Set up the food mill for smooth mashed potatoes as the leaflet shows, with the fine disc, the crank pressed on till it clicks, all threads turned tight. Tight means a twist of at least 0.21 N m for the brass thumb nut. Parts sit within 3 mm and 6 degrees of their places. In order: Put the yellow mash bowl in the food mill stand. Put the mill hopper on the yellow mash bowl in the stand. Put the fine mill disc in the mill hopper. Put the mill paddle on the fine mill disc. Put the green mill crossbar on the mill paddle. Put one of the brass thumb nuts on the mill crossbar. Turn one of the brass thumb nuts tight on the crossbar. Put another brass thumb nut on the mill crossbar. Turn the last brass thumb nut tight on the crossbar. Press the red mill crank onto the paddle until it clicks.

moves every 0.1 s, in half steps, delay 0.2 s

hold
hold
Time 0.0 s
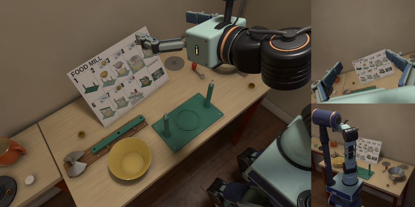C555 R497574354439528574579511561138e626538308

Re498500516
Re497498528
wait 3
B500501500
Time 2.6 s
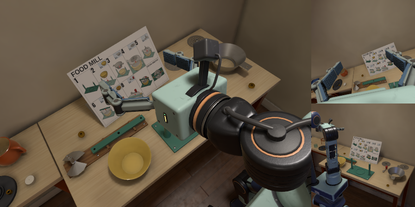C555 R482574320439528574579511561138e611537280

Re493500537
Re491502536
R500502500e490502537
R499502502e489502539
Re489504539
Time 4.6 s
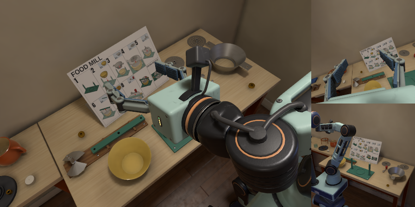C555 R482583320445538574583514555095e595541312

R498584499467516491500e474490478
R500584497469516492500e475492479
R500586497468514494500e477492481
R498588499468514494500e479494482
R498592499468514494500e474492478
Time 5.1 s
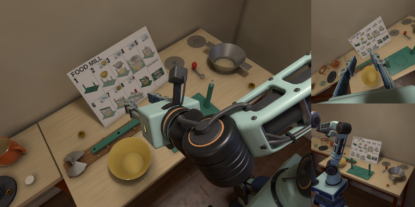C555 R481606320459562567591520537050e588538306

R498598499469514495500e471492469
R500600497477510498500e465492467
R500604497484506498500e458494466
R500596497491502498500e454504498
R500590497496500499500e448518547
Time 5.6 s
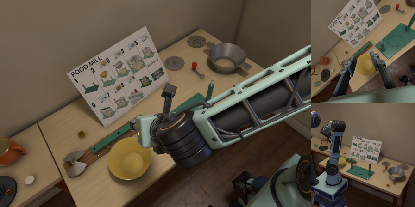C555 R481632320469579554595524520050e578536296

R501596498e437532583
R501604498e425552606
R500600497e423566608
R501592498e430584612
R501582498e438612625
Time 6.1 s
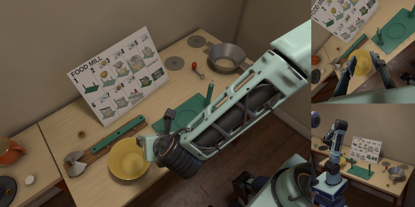C555 R481658320470580552595524518050e559547317

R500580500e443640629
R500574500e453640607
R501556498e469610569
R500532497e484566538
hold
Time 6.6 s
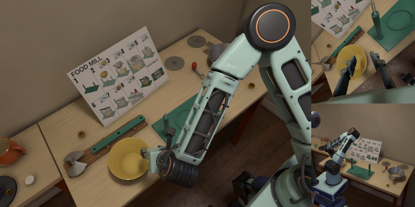C555 R481678320470580551595524518050e547574343

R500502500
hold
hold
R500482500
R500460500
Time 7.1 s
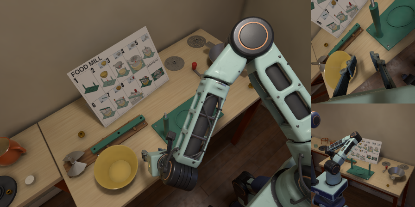C555 R481682320470580552595524518050e545583347

R500436500
R499416502e545456493
R499402502e552454491
R499394502e553454489
R499402502e545460489
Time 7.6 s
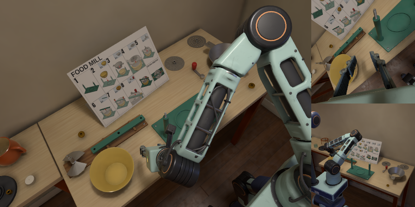C555 R481666320470580551595524519050e555572345

R499412502e538468488
R499434502e526480492
R499454502
R499478502
R500494500
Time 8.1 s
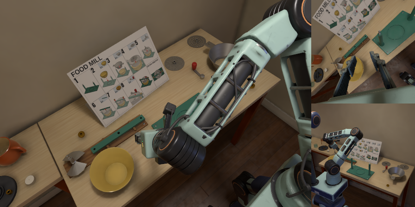C555 R481643320470580551595524519050e564565343

hold
hold
R509502504497506498500
R519504511494514495500
R533504519492524491500
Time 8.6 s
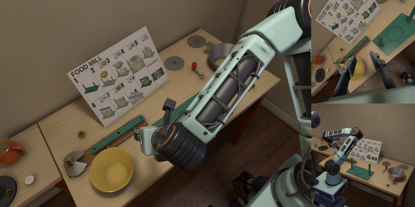C555 R482642320471581551596523517050e565565342

R548506526488534486500e508502506
R563506529483544483500e513506509
R575504530478554479500e518504509
R582498520475560479500e526502509
R581492508475560484500e533502509
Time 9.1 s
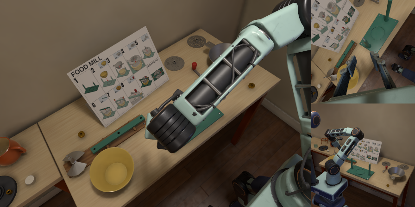C555 R496643326499590544597511480050e569565344

R580484496476560485500e543482492
R578478488473560485500e551468478
R573470479474562488500e555474483
R569464474475562489500e556488491
R566456467475562489500
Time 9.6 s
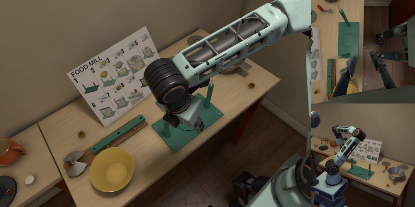C555 R517638325527595513571489431050e581561342

R564450463474562491500
R560442459474564491500
R555436456474564491500e578490475
R550432452476562492500e581490468
R548428451478562493500e586490457
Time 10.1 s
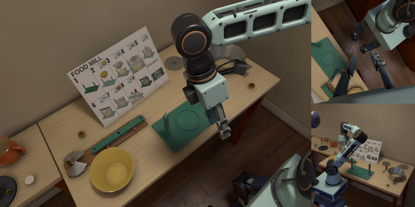C555 R534624314530592473521467408050e601558337

R546422447478564493500e589490446
R543420445479564495500e592494439
R538418438479566495500e593498427
R530420435482564494500e588504421
R521420431484566495500e581506413
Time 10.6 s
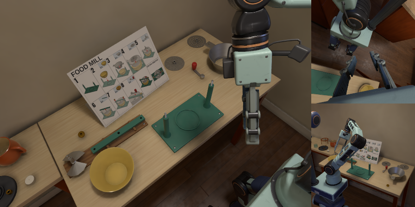C555 R545603300507583445466450420050e626556321

R511424424485566497500e576510407
R492432420487564498500e561510406
R470438419486566499500e547508403
R442446420486566499500e528500404
R418458425487564501500e507490413
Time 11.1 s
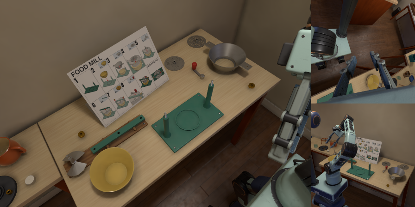C555 R545583279472577442427444461050e644558295

R391476442487558501500e484476427
R377492462488550503500e465466447
R368510487486544502500e446458465
R368526507486538502500e434454481
R375542528487530501500e426454496
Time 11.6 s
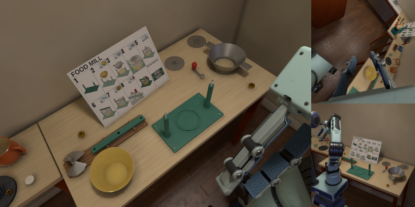C555 R516579266446572456418443507050e637550278

R385558542487526498500e416454506
R399572553485524497500
R411584561484522495500
R427594566483522493500
R440604568483520490500
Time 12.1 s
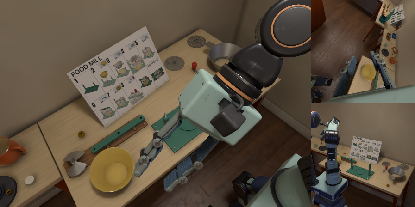C555 R487595278439568459421449533050e614538279

R459612566481520489500
R471618563481518489500
R485624558479518487500
R495628551479518487500
R496622539484514491500
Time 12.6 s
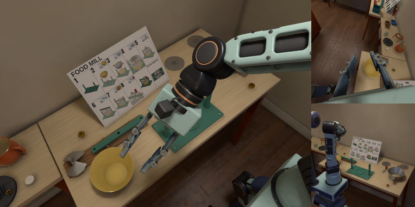C555 R477624294440567457423466555050e583534282

R491614526490508493500
R483612517495506496500
R477608508
R476610505501500498500e389552520
R476604505501500498500e397558519
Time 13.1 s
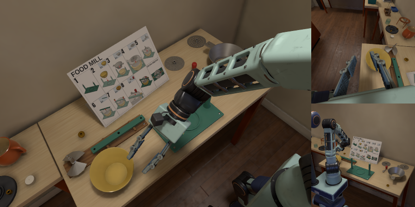C555 R473656301439565455427476563050e550542288

R478594503
R482580504
R486556502
R492534501
R497516500
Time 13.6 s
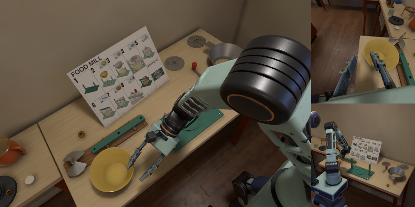C555 R468679303440566455426476563050e528556294

hold
hold
hold
hold
R489502495
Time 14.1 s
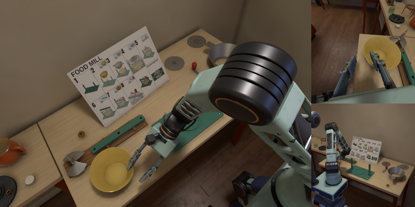C555 R468681303440566455427476563050e526558295

R481504489
R477506488
R480504490
R489502495
hold
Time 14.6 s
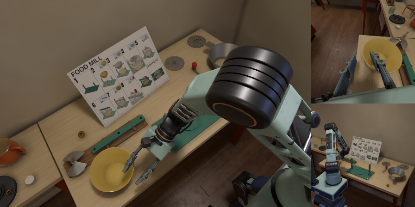C555 R463682301440566455426476563050e525559294

hold
hold
R491514496
R484528491
R478540486498500499500e468532496
R476540485e466536495
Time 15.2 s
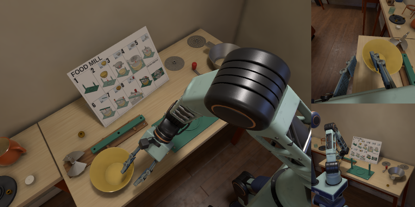C555 R462684300440566455426476563050e522561294

R481536486
R484528491
R488522493
R489522495
R492512497
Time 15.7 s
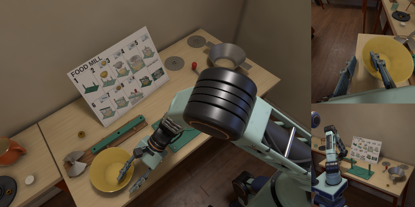C555 R457694296440566455426477564050e516569293

hold
hold
R500500500500500500460
R500500500500500500460
R500500500500500500460
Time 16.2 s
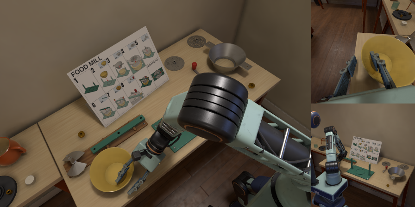C555 R455696296440566455426477564049e515570293

R500500500500500500460
hold
hold
hold
hold
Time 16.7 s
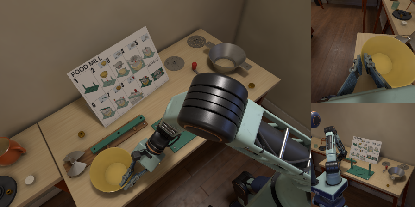C555 R455696296440566455426477564008e515570293

R501498498
R501490498
R500478500
R499464502
R500456503
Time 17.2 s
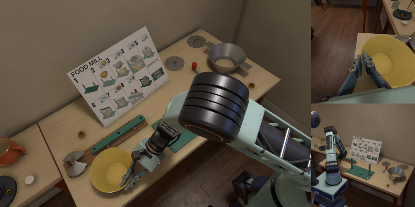C555 R455694296441566454426478564008e516568293

R502460501
R500470500
hold
R500494500
hold
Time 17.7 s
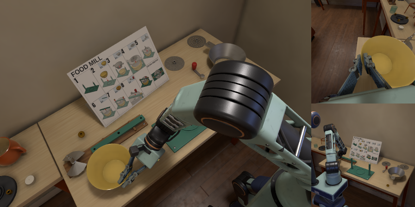C555 R456686296440566454426478564008e521562292

hold
R500482500
R500464500
R502438501e536462482
R502418501502500504500
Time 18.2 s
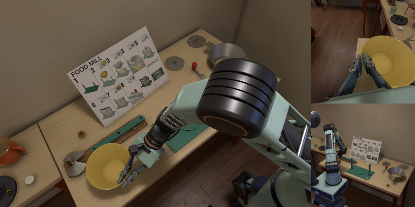C555 R455682296440566454426478564008e523560291

R505404504502502504500
R513398512
R531404525500504503500
R549418538500508503500
R564436552500512503500
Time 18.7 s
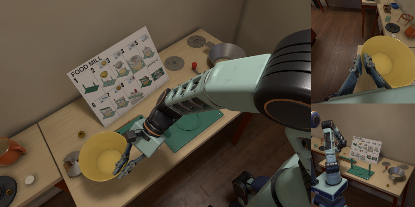C555 R459658298439566456428477565008e542545287

R575452560500514503500
R580466564499514502500
R580472566500514500500
R580472566502514501500
R583472566502514501500
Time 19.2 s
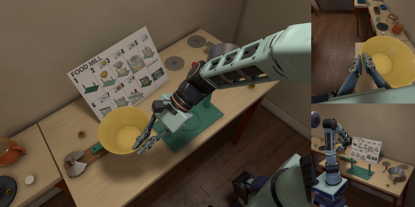C555 R479645314433565464437477574008e562537288

R583472566502516501500
R582472568502516501500
R582472568503514500500
R583474566502514501500
R583478566502516501500
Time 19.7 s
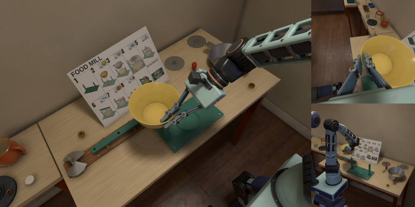C555 R501637331429565474448476582008e577535287

R580490566502516501500
R571520559503516500500
R556556549503518500500e443510537
R535586530501518498500e417520553
R515602513501514498500e410532565
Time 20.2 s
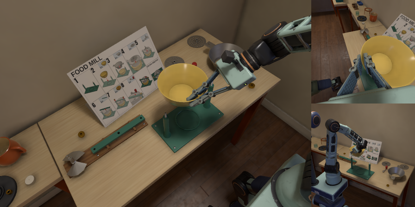C555 R521640347425565486462476589008e574535292

R504608505501512498500
R502608501501510498500
R500606500501510498500
R500604500503510500500
R502596501501510498500
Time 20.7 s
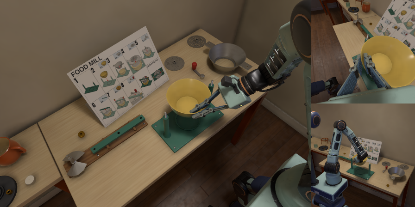C555 R522669349424565494472476593008e551548313

R503580500501508498500e455564558
R503558500
R500536500
R500518500
hold
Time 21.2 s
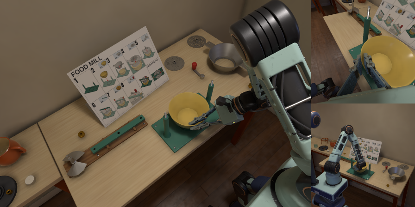C555 R523688349424565499478476594008e541564329

hold
hold
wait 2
R502506501
R503514502503502500500
R500516503
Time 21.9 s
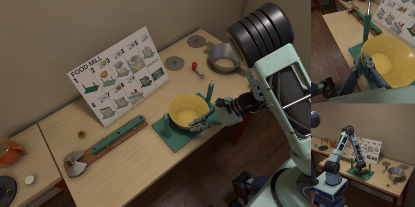C555 R523689349424565499477476594008e540565330

R500512500
hold
R502500501
hold
hold
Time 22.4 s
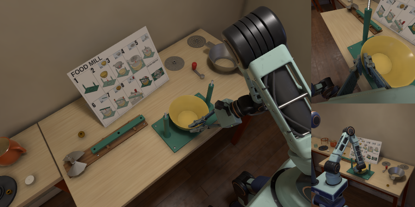C555 R523693349425566499478476594008e540568331

R500502500500500500540
R500502500500500500540
R500502500500500500540
R500500500500500500532
hold
hold
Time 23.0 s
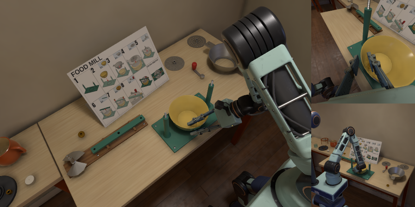C555 R523693349425566499478476595044e540568332

hold
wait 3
R510486500
R524472501
R545460506501506498500
R563456516503512500500e537464490
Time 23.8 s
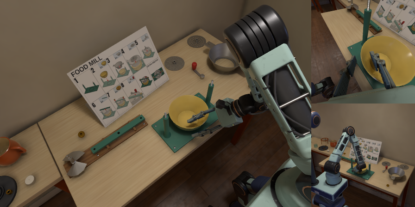C555 R525690349425566499478476594050e542565331

R576464531503518500500e539478504
R588478545506524499500e542492521
R591488555506526499500e543500529
R591492555506526499500e541506532
R593494556507528498500e540508530
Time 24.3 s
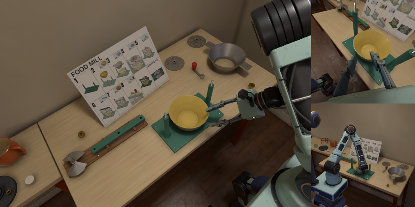C555 R544682357426566514493472596050e550560331

R590492556507530498500e538506526
R584492564507532498500e533504519
R572492575505532496500e523502512
R548490590506534495500e503498500
R524490599506536495500e484494488
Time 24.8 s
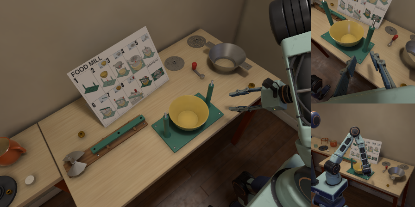C555 R569680375436566539521467592050e563562339

R494490602506534495500e467492478
R475490605506532495500e457492471
R467490602506530495500e454496471
R464490603506530495500e452502474
R463490602506530495500
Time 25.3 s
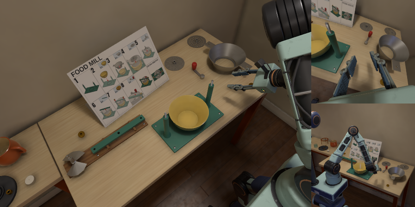C555 R569677403453566559545461580050e555561335

R463494597506530495500
R466508587505530496500
R474522570505528496500
R482532541504520495500
R491530516502512497500
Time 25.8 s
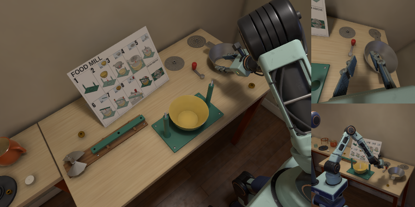C555 R561678427473565571563456564050e543566333

R495518504
hold
R498502499
hold
hold
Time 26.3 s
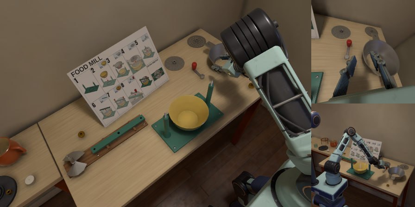C555 R560682430478565573565454560050e539570334

hold
R500514510
R501528523
R498540533
R500542534
R500536530
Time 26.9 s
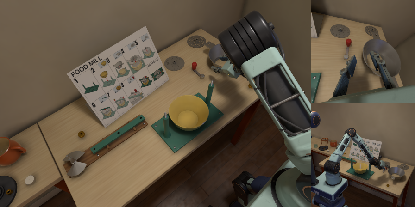C555 R560687433478565573565454560050e539576338

R501528523
R499522519500502500500
R498520516
R498514509
Re494508501
